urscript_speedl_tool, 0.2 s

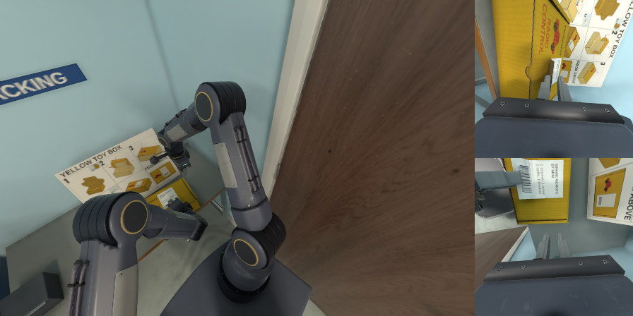R -250 634 470, -4 100 3, -67 -5 74, 16. L -290 706 343, -65 45 62, -33 -89 31, 14. Base. Camera 827, 0 75 66, 100 0 0

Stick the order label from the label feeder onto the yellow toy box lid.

speedl(in_tool([0.172, -0.045, 0.071, 0.48, -0.02, 0.18]), a=5) # right
rq_move(255) # right
speedl(in_tool([-0.001, -0.021, 0.006, 0.00, 0.00, 0.00]), a=5) # left
rq_move(223) # left
set_base([0.000, 0.000, 0.00])
